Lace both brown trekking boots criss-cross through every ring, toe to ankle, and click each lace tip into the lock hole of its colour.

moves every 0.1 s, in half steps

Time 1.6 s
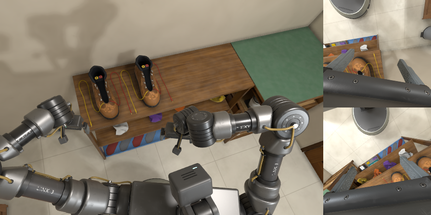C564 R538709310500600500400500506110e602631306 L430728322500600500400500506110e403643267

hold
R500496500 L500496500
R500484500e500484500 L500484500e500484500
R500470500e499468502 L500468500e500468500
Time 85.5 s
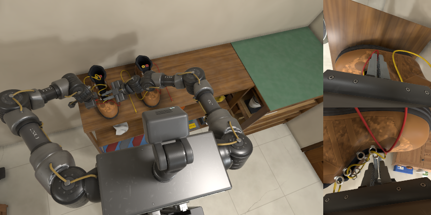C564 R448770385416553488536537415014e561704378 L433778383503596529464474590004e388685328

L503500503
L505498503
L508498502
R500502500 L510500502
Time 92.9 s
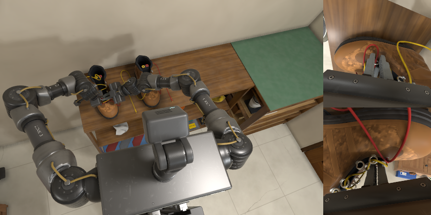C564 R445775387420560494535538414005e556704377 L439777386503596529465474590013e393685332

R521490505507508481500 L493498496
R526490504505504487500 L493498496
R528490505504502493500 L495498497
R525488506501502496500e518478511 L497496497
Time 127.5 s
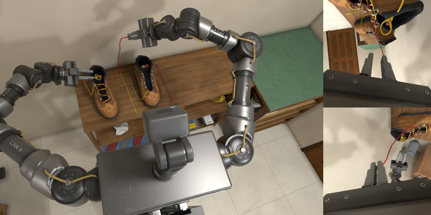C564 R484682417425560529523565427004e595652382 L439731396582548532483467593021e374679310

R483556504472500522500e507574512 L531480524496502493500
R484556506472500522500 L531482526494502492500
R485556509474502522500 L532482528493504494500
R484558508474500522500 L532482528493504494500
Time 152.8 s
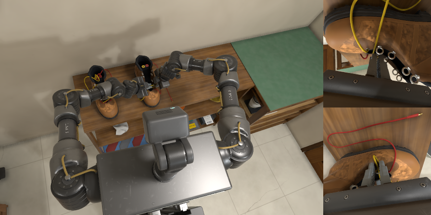C564 R521777416477596518536526411013e591686384 L512774411554567551465462586005e424707343

R504498501 L477488486497498505500
R504492499 L481490487499500504500
R505482497 L490488491
R503476495501496506505 L497486495502500500500
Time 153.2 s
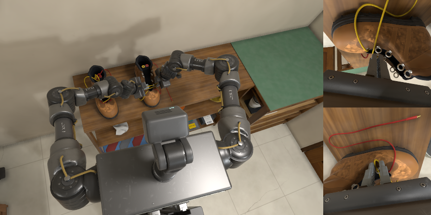C564 R522775416477596519536526411013e592685384 L508772408552569551465462586005e420703343

R498478491500492516500 L503488497508502500500
R498480491502488525500 L505488497513502499500
R498480493503486530500 L505490497515502498500
R496480491503486530500 L503490497515504498500
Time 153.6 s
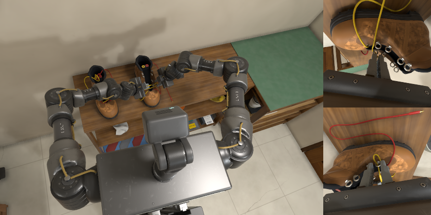C564 R522771414461590517539533414018e603686382 L509769408553564556466456583005e418704342

R496480491503488530500 L501490496515504498500
R492482490503486532500 L503490497513504497500
R492488492503486532500 L502494499513502497500
R490494491503486532500 L502496499511502498500
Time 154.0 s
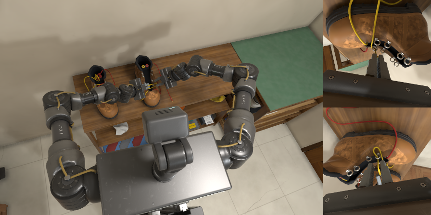C564 R520767412440579514539543419018e615691377 L509767407555558560468448579005e416706340

R490494491502484533500 L502498499511502498500
R490494491502484533500e528528480 L502496500511504498500
R490492491504486534500e523530481 L500496500511504498500
R490492491504486534500e516530483 L500496498511502498500
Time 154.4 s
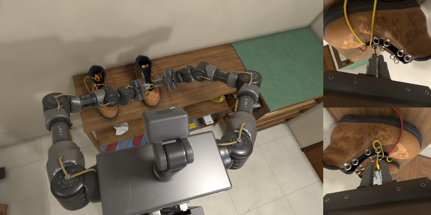C564 R518766410422562508536554424018e621697373 L509767407557552563469442576005e414708339

R490494489502486533500e510536484 L503498497511502497500
R493494494502488525500 L502498499509502498500
L500498500
hold
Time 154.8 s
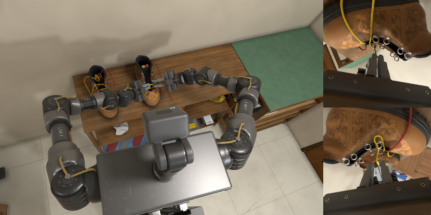C564 R517765409412547502532561427018e622702371 L510766407558548565469439573005e414710337

R499500498
hold
hold
hold
R502500500 L502500500
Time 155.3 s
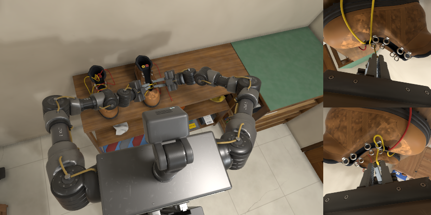C564 R517765409412548502531561427018e622702371 L510766407558548565469439573005e414710337

hold
hold
hold
R491506502500500502500
R481514503
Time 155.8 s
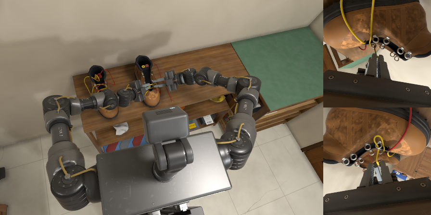C564 R517765409412547502531561427018e622703371 L510766407558548565469439573005e414710338

R481514503
R485510502
hold
R496502499
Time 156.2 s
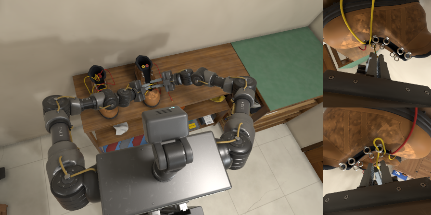C564 R513768410412547502531561427018e619705372 L510766407558548565469439573005e414710338

hold
R498500500500500500482
hold
hold
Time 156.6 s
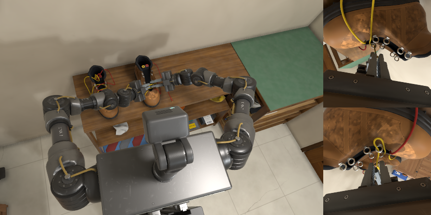C564 R513768410412547502531561427007e619705372 L510766407558548565469439573005e414710338

hold
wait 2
L500500498500500500510
hold
hold
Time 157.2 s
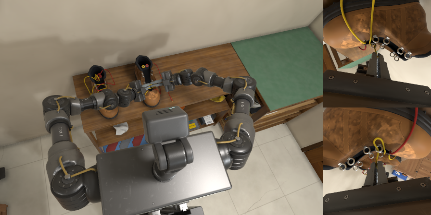C564 R513768410412547502531561427004e619705372 L510766407558548566469439573005e414710338

hold
L500500500
hold
L493496494
L483490486
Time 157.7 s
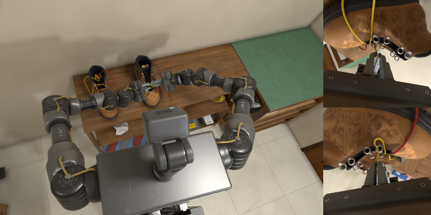C564 R513768410412547502531561427004e619705372 L509766406558548565469439573015e413710337

R500500502503504495500 L477490484501498504500e479486495
R499502506509512488500 L482496491502492509500e492490500
R500502508513518482500 L486502499503490513500e503492505
R502502511513522482500 L490504500502488515500e508494508
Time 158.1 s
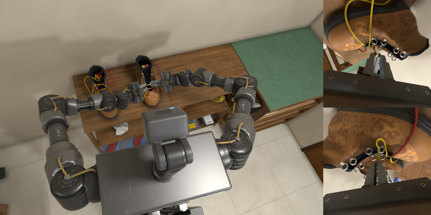C564 R513768411417554513530563428004e619703372 L505765404551551569470435570015e411708337

R503502511513522481500 L489504502502488515500
R502502511513522481500 L489504502502488515500
R501500513513520481500 L487502501502488515500
R502502511513520481500 L487504501502488515500
